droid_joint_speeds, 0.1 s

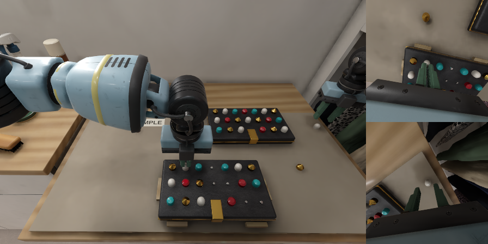R joints 105 48 -74 51 -100 92 -158, 609 -498 66, 0 1 -100, -34 -94 -1, 34. L joints 122 12 -100 103 -85 80 -91, 421 -8 79, 0 0 -100, -1 -100 0, 5. Torso joints 427. Base. Head 0 46. Camera 184 0 477, 70 0 -72, 0 -100 0

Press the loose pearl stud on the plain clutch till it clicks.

[0.00, 0.00, 0.00, 0.00, 0.00, 0.00, 0.00, 0.69, -0.01, 0.00, -0.01, 0.01, -0.01, -0.01, 0.01, 1.00, 0.000, 0.000, 0.000, 0.00, 0.00, 0.00]
